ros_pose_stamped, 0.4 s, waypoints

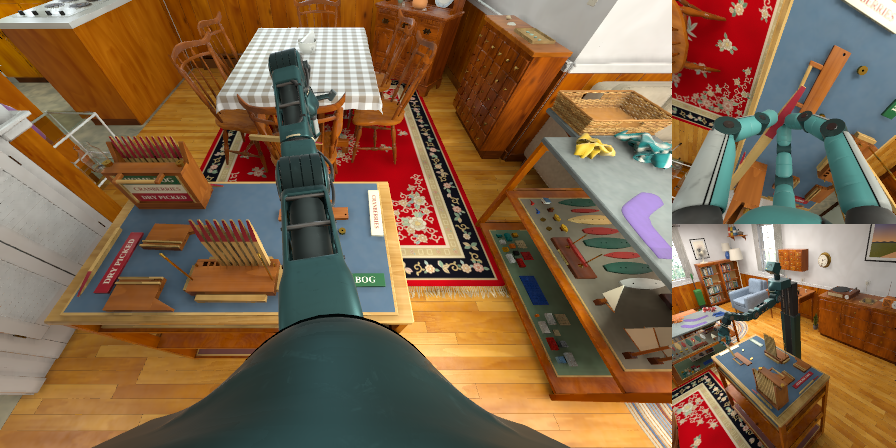R 742 102 1116, 6 0 -100, -99 11 -6, 8, tips 0 -18 153, 9 5 150, -8 5 152. Base. Camera 103 1 1550, 59 1 -81, 1 -100 0
pose: {position: {x: 0.7421, y: 0.1023, z: 1.1156}, orientation: {x: -0.669, y: 0.743, z: -0.020, w: 0.021}}
gripper: {position: 0.0080}
thumb: {thumb_x: 0.0000, thumb_y: -0.0177, thumb_z: 0.1527}
index: {index_x: 0.0088, index_y: 0.0051, index_z: 0.1503}
middle: {middle_x: -0.0078, middle_y: 0.0045, middle_z: 0.1517}
base: {forward: 0.0000, left: 0.0000, turn_left: 0.000}

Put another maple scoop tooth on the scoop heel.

pose: {position: {x: 0.7421, y: 0.1023, z: 1.1416}, orientation: {x: -0.669, y: 0.743, z: -0.020, w: 0.021}}
gripper: {position: 0.0012}
thumb: {thumb_x: 0.0000, thumb_y: -0.0063, thumb_z: 0.1476}
index: {index_x: 0.0075, index_y: -0.0001, index_z: 0.1485}
middle: {middle_x: -0.0038, middle_y: -0.0035, middle_z: 0.1479}
